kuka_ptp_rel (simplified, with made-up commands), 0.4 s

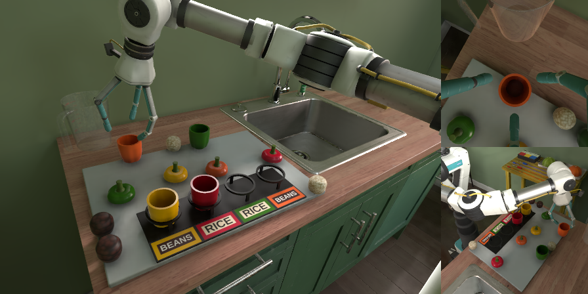R joints 95 -4 -74 50 -105 86 -39, 683 202 115, 27 17 -95, 5 -99 -16, 75, tips 0 -44 199, 38 22 199, -38 22 200. Torso joints 323. Camera 54 297 444, 73 -43 -53, -48 -88 6

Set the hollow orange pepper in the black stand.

PTP_REL {A1 -2.75, A2 0.62, A3 -1.43, A4 1.40, A5 -1.21, A6 -2.42, A7 0.80}
GRIP(75.3)
